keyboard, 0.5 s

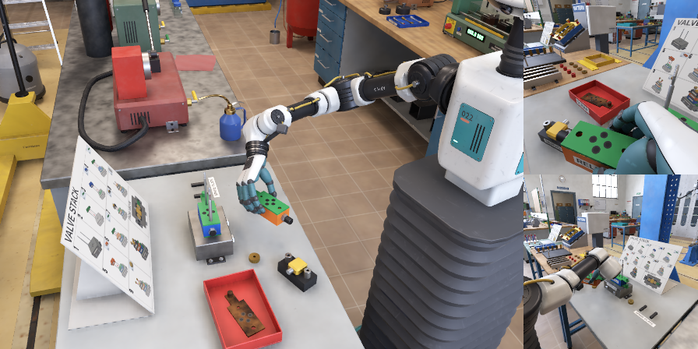R 29 786 974, 42 78 -46, -64 -10 -76, 39, tips 16 19 124, 22 74 125, 4 72 125, -12 71 121, -28 68 109. Base. Camera 1725, 1 58 82, 100 -2 0

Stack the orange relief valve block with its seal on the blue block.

> a12 r26 e1 x15
